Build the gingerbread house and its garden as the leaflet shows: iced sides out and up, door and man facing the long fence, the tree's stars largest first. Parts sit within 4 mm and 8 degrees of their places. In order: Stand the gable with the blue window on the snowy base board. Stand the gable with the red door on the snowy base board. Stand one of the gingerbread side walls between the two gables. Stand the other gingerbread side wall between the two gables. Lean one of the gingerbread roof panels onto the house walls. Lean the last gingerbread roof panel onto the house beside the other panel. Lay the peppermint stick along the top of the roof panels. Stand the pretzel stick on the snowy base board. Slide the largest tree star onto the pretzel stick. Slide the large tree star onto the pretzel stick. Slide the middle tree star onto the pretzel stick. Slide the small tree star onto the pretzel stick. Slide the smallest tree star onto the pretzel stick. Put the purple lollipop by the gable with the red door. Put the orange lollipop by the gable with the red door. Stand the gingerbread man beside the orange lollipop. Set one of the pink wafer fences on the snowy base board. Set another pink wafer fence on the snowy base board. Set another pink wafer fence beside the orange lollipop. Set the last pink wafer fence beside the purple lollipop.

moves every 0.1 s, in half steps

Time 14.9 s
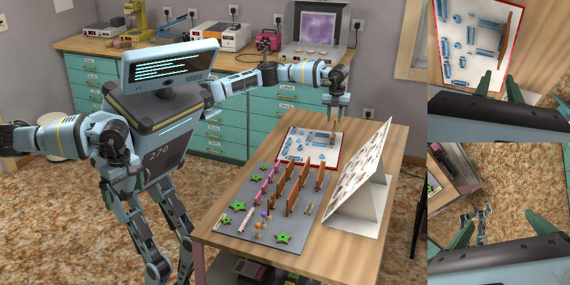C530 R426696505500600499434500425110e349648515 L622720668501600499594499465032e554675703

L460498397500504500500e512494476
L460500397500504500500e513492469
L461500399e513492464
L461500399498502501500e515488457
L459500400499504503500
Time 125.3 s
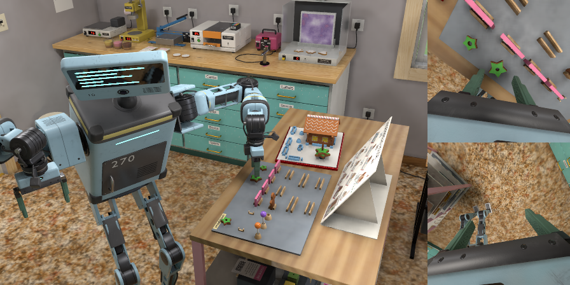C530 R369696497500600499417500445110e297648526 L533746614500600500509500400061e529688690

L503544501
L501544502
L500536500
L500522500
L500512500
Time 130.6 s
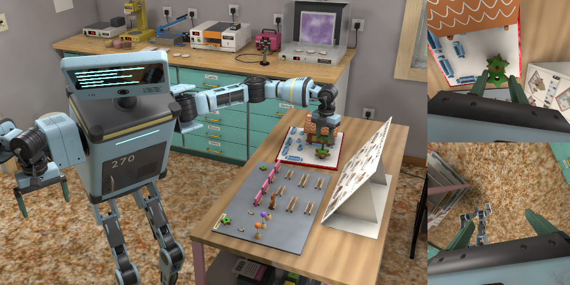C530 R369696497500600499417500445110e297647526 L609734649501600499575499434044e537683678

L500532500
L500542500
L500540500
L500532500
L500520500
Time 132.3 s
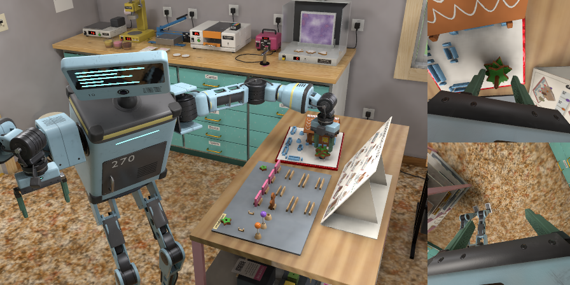C530 R369696497500600499417500445110e297647526 L609742649501600499575499434057e537684678

L500446500
L496434495500500500497
L474440474500504500500
L447456450500510500500
L430478436500512500500
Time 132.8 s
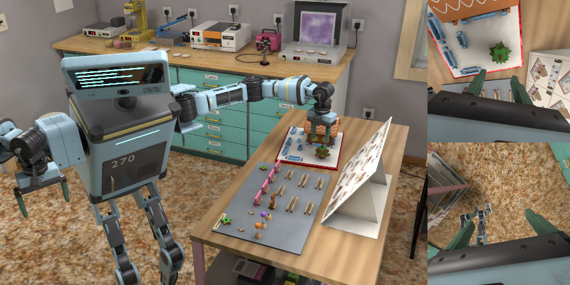C530 R369696497500600499417500445110e297647526 L601727642502600499572498431054e535683681

L424496430501512502500
L420506427501514502500
L421508424501514502500
L421510424499514503500
L420510425499514503500
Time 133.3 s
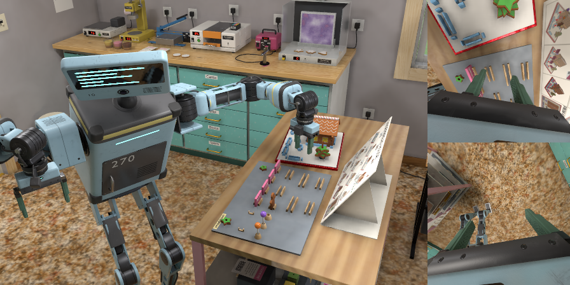C530 R369696497500600499417500445110e297647526 L580729621501600499562499422054e534684684

L420508425499514503500
L420508425499514503500
L420508425500514500500
L422508426500514500500e520492464
Re501498502 L422508426499514503500e521482457
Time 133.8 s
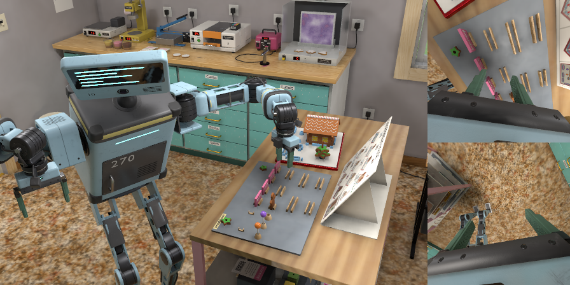C530 R369696497500600499416500445110e297647526 L558731601501600500551499414054e538683677

L422508426499514503500
L413504419498516501500
L416504422500514500500
L420508427501514502500
L422508426499514503500e515480420
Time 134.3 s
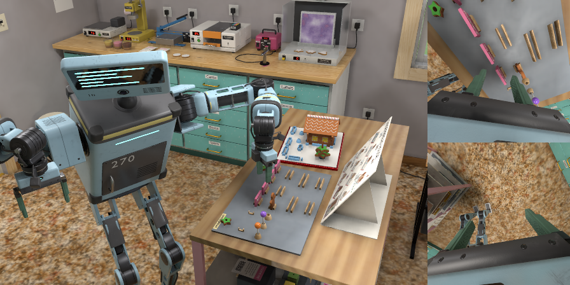C530 R369696497500600499417500445110e297647526 L536732580501600500539500408054e543677659

L422508426499514503500e509476412
L422506426500514500500e508476408
L420506427500514500500
L422508426498514501500
L426512429499514503500
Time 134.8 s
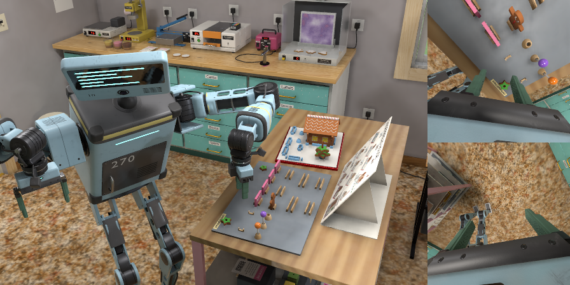C530 R369696497500600499417500445110e297647526 L514735560501600500527500404054e545672633

L430516434501512502500
L441526444500510500500e481496417
L454532456498508501500e483504438
L472532475498506501500
L487528490
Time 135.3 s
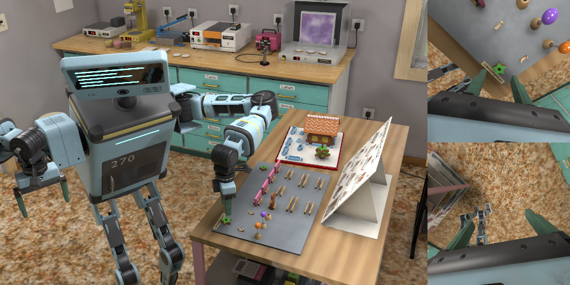C530 R368696497500600499417500445110e297647526 L501742548500600500519500402054e541673613

L497518497
L500508500
hold
hold
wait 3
L500508500
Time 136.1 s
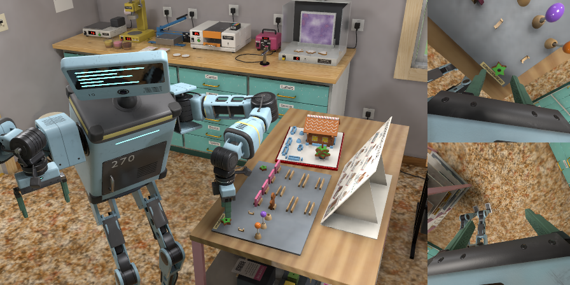C530 R369696497500600499417500445110e297647526 L501744548500600500519500402054e541675613

L498518501
L498532501500498500500
L498542501
L498542501
L498532501
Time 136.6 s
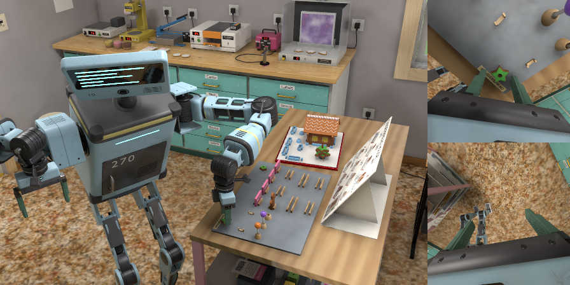C530 R369696497500600499417500445110e297647526 L501753548500600500520500402054e541679611

L500520500499500498500
L500510500
L500504500
hold
L500500500500500500460
